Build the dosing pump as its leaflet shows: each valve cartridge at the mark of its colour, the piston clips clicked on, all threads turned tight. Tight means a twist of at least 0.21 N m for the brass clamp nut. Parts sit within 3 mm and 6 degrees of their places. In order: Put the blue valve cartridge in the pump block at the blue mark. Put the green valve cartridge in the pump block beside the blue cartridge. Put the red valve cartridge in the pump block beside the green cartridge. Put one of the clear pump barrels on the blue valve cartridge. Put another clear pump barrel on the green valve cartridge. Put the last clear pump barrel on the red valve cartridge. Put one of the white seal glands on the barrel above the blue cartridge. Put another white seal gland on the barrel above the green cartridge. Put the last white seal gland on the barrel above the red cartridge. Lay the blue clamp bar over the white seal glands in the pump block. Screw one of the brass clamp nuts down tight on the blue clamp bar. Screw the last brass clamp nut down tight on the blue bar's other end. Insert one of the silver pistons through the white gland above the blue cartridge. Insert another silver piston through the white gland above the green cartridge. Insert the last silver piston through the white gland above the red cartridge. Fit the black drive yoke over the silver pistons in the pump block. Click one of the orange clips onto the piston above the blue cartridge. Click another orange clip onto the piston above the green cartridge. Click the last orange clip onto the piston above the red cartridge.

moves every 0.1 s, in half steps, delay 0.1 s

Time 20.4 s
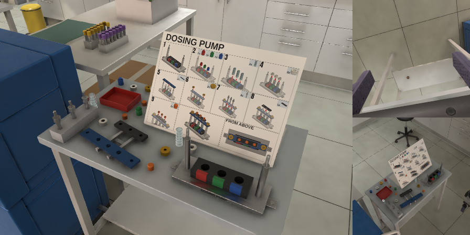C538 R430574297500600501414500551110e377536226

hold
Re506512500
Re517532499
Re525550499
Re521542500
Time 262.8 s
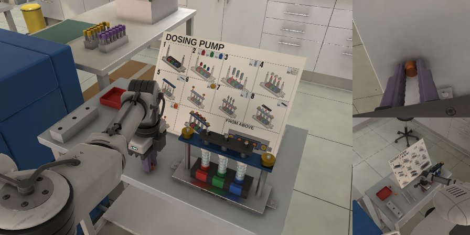C538 R480644383500600500548500588017e456572296

R503472499e501478498
R507456492
R515446484
R530436471
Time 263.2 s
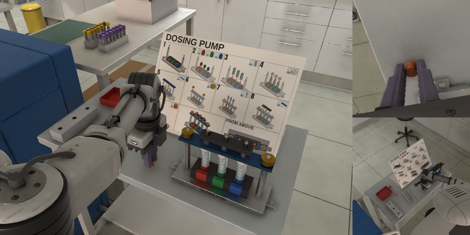C538 R481636381500600500548500588017e455567295

R542432459
R551430451e482462476
R558430449e485460481
R565430453
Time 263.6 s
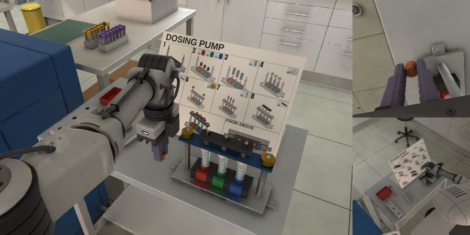C538 R491621372500600501548500588017e452560290

R570432457
R575434467498502499500
R579436476
R584440484e520468538
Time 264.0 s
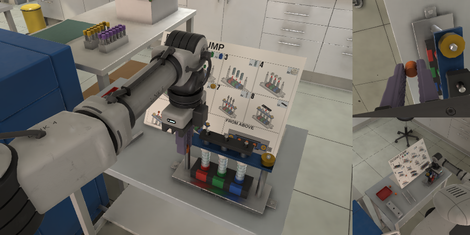C538 R504609365500600500549500587017e452556291

R589444490e525470548
R592450495e529474557
R590458499
R582468500
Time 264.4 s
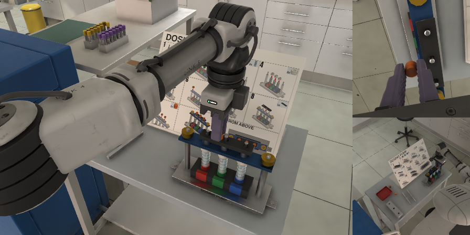C538 R525597364500600500549500587017e458550303

R568478502498500499500
R546496501
R527510500
R513514498
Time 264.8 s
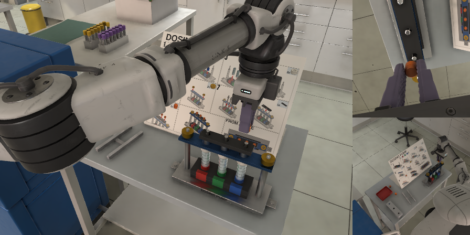C538 R535595364500600500549500587017e462550312

hold
hold
hold
R500510500
